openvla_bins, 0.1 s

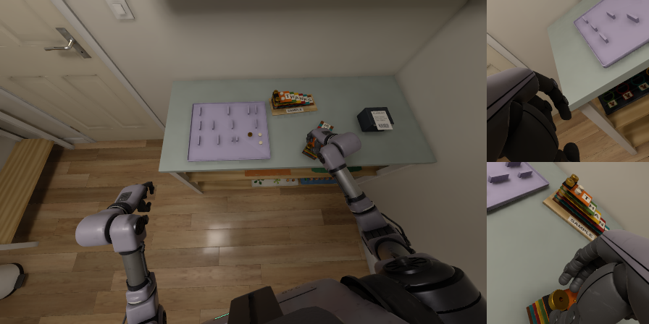R 326 -82 779, 1 36 93, -14 -92 36, 31, tips 15 24 124, 23 70 126, 5 69 125, -11 40 65, -27 38 59. L -359 142 629, 0 36 93, 15 92 -36, 15, tips 15 -25 109, 23 -67 109, 5 -43 74, -11 -40 66, -27 -38 59. Base. Head -17 69. Camera 784, 0 -36 -93

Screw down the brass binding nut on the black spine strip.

128 128 128 127 113 89 81 128 128 128 128 128 128 128 128 128 128 128 128 128 128 128 128 128 128 128 128 128 40 128 128 128 128 128 128 128 128 128 128 128 128 128 128 128 128 128 128 128 128
